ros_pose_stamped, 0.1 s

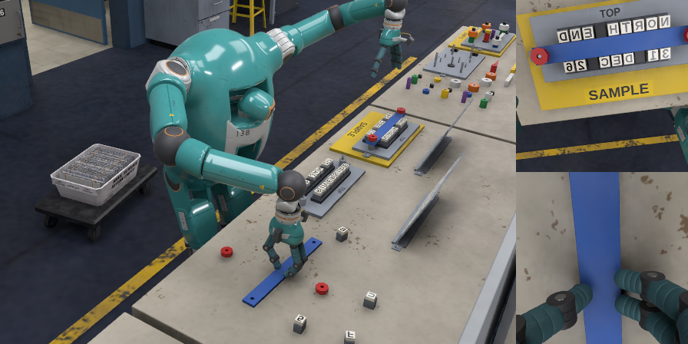R 570 -316 21, 0 -1 -100, 99 15 0, 17, tips 0 -16 143, 12 18 145, -12 18 145. L 275 517 248, 1 0 -100, 3 -100 0, 126, tips 0 75 145, 12 -74 147, -12 -74 147. Base. Camera 1284 -1199 954, -58 63 -51, 72 70 4
right_pose: {position: {x: 0.5695, y: -0.3159, z: 0.0206}, orientation: {x: 0.654, y: 0.757, z: -0.004, w: 0.003}}
right_gripper: {position: 0.0166}
right_thumb: {thumb_x: 0.0000, thumb_y: -0.0161, thumb_z: 0.1434}
right_index: {index_x: 0.0115, index_y: 0.0176, index_z: 0.1449}
right_middle: {middle_x: -0.0115, middle_y: 0.0176, middle_z: 0.1452}
left_pose: {position: {x: 0.2753, y: 0.5169, z: 0.2478}, orientation: {x: 1.000, y: 0.013, z: 0.003, w: 0.000}}
left_gripper: {position: 0.1261}
left_thumb: {thumb_x: 0.0000, thumb_y: 0.0751, thumb_z: 0.1454}
left_index: {index_x: 0.0115, index_y: -0.0741, index_z: 0.1465}
left_middle: {middle_x: -0.0115, middle_y: -0.0741, middle_z: 0.1465}
base: {forward: 0.0000, left: 0.0000, turn_left: 0.000}

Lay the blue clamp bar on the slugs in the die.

right_pose: {position: {x: 0.5694, y: -0.3160, z: 0.0177}, orientation: {x: 0.654, y: 0.757, z: -0.006, w: 0.001}}
right_gripper: {position: 0.0016}
right_thumb: {thumb_x: 0.0000, thumb_y: 0.0028, thumb_z: 0.1345}
right_index: {index_x: 0.0115, index_y: 0.0035, index_z: 0.1399}
right_middle: {middle_x: -0.0115, middle_y: 0.0034, middle_z: 0.1392}
left_pose: {position: {x: 0.2760, y: 0.5168, z: 0.2479}, orientation: {x: 1.000, y: 0.013, z: 0.003, w: 0.000}}
base: {forward: 0.0001, left: -0.0001, turn_left: 0.000}
